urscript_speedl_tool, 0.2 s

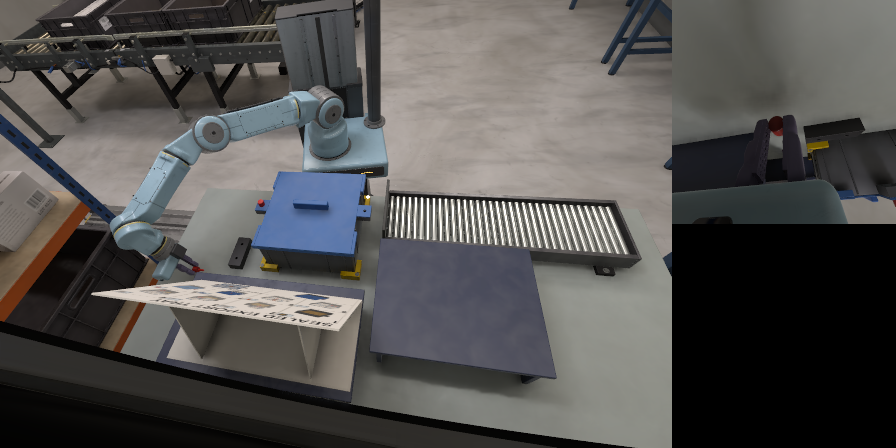R -522 775 449, 41 91 -6, 16 0 99, 16. Base. Camera 813, -9 80 59, 99 12 0

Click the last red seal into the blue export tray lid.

speedl(in_tool([-0.134, 0.032, -0.091, -0.06, 0.27, -0.19]), a=5)
rq_move(255)
set_base([0.000, 0.000, 0.00])
